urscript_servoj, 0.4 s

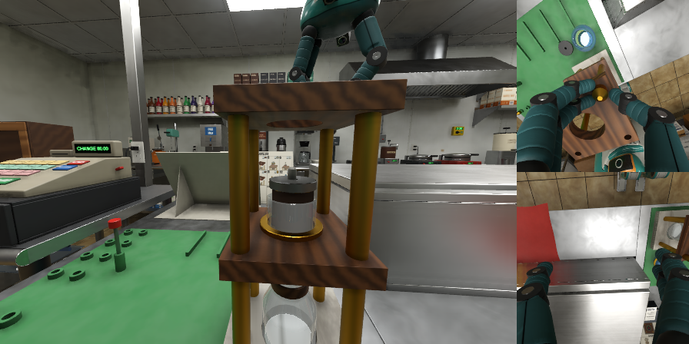R joints 104 89 -62 107 116 -109 -43, 377 -321 360, 0 0 -100, 0 100 0, 126, tips 0 -75 146, 12 74 147, -12 74 147. L joints 122 25 -74 67 -69 99 -50, 450 -71 340, 2 0 -100, -50 -86 -1, 16, tips 0 16 144, 12 -17 146, -12 -17 146. Torso joints 480. Base. Head 5 7. Camera 200 8 276, 99 8 -13, 8 -100 0
servoj([1.8073, 1.5478, -1.0829, 1.8596, 2.0232, -1.9003, -0.7474]) # right
rq_move(0) # right
set_thumb([0.000, -0.075, 0.146]) # right
set_index([0.012, 0.074, 0.147]) # right
set_middle([-0.012, 0.074, 0.147]) # right
servoj([2.1287, 0.4331, -1.2963, 1.1649, -1.2025, 1.7336, -0.8703]) # left
rq_move(222) # left
set_thumb([0.000, 0.016, 0.144]) # left
set_index([0.012, -0.017, 0.146]) # left
set_middle([-0.012, -0.017, 0.146]) # left
set_torso([0.480])
set_base([0.000, 0.000, 0.0000])
set_head([0.0826, 0.1298])

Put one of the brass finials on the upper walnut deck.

rq_move(188) # left
set_thumb([0.000, 0.025, 0.145]) # left
set_index([0.012, -0.024, 0.147]) # left
set_middle([-0.012, -0.028, 0.147]) # left
set_base([0.000, 0.000, 0.0001])
